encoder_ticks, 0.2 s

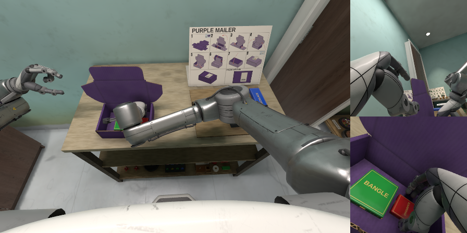R joints 61 8 -90 98 22 -93 109, 523 152 855, 0 0 -100, 100 -4 0, 59, tips 13 15 134, 25 90 135, 6 90 136, -11 87 131. L joints 32 62 -50 52 4 99 86, 564 414 1062, -12 -93 -34, -32 36 -88, 34, tips 13 -16 134, 16 -85 136, 6 -47 81, -11 -43 72. Torso joints 786. Base. Head -3 56. Camera 127 0 1472, 55 -3 -83, -5 -100 0
2746,2142,1028,3164,2304,986,3286,59,13,15,134,25,90,135,6,90,136,-11,87,131,2412,2749,1480,2641,2094,3173,3022,34,13,-16,134,16,-85,136,6,-47,81,-11,-43,72,786,0,0,2048,2015,2688

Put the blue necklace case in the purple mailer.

2776,2152,1053,3205,2338,949,3284,51,13,23,134,25,85,135,6,89,135,-11,88,131,2411,2749,1480,2641,2094,3173,3021,34,13,-16,134,16,-85,136,6,-47,81,-11,-43,72,787,0,0,2048,2014,2687
